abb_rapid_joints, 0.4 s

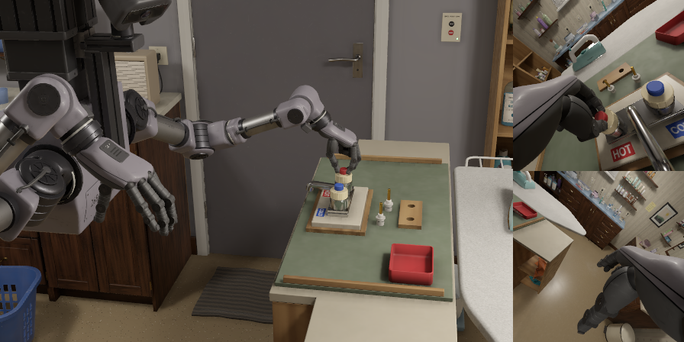R joints 50 96 120 -79 98 -150, 304 -370 417, 0 0 -100, 100 0 0, 96, tips 15 -12 123, 26 105 124, 5 106 125, -16 106 122, -40 102 103. L joints 18 56 98 51 -74 12, 536 550 119, 3 0 -100, -100 -8 -3, 13, tips 15 -32 124, 22 -60 125, 5 -60 125, -12 -41 58, -27 -38 54. Torso joints 674. Base. Camera 728 -1313 927, -21 89 -40, 98 21 -4
T_ROB_R: MoveAbsJ [49.9,95.8,119.7,-78.5,98.3,-150.1], vmax, fine, tool0;
T_ROB_R: g_MoveTo 96.0;
T_ROB_R: Set_thumb [15.0,-12.0,123.1];
T_ROB_R: Set_index [25.9,105.4,124.4];
T_ROB_R: Set_middle [5.0,106.3,125.3];
T_ROB_R: Set_ring [-16.1,106.2,121.7];
T_ROB_R: Set_little [-39.7,102.0,103.2];
T_ROB_L: MoveAbsJ [17.6,56.0,98.5,51.0,-74.1,11.6], vmax, fine, tool0;
T_ROB_L: g_MoveTo 13.5;
T_ROB_L: Set_thumb [14.6,-31.6,123.6];
T_ROB_L: Set_index [21.6,-60.0,125.4];
T_ROB_L: Set_middle [5.0,-60.2,124.8];
T_ROB_L: Set_ring [-11.5,-40.6,58.1];
T_ROB_L: Set_little [-27.3,-38.4,53.7];
Set_torso [673.9];
Set_base [0.0,0.0,0.0];

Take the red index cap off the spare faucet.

T_ROB_R: MoveAbsJ [49.9,95.7,119.7,-78.6,98.4,-150.1], vmax, fine, tool0;
T_ROB_L: MoveAbsJ [18.0,56.5,98.8,51.3,-74.5,11.8], vmax, fine, tool0;
T_ROB_L: g_MoveTo 0.0;
T_ROB_L: Set_thumb [22.6,-79.7,93.0];
T_ROB_L: Set_index [19.6,-31.4,110.4];
T_ROB_L: Set_middle [5.0,-35.2,109.8];
T_ROB_L: Set_ring [-11.6,-42.0,56.2];
T_ROB_L: Set_little [-27.4,-39.6,51.4];
Set_base [0.0,0.2,0.0];
